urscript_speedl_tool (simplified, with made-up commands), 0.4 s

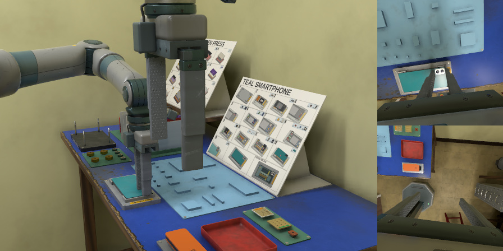R -23 167 548, 0 100 0, 35 0 -94, 128. L -127 450 1077, 0 100 0, 42 0 -91, 34. Base. Camera 1285, 0 25 97, 100 2 0

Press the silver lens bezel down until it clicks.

right: speedl(in_tool([0.000, 0.000, 0.000, 0.00, 0.00, 0.00]), a=5)
right: rq_move(0)
left: speedl(in_tool([0.013, 0.001, -0.008, 0.00, -0.01, 0.00]), a=5)
left: rq_move(255)
set_base([0.000, 0.000, 0.000])
